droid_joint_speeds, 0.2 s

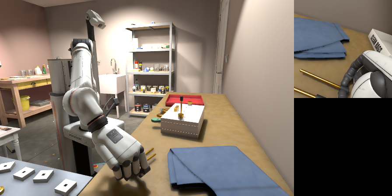R joints 39 24 96 33 50 -72, 632 -283 10, 3 25 -97, 99 -11 0, 1, tips 24 49 154, 26 79 156, 9 64 89, -15 61 80, -31 60 72. Torso joints 375. Base. Camera 931 -649 385, -54 81 -24, 84 55 -2

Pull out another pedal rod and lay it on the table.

[0.00, 0.06, 0.05, 0.12, -0.09, -0.10, 1.00, 0.000, 0.000, 0.000, 0.000, 0.000, 0.000, 0.000, 0.000, 0.000, 0.000, 0.000, 0.000, 0.000, 0.000, 0.000, 0.000, 0.000, 0.000, 0.00]
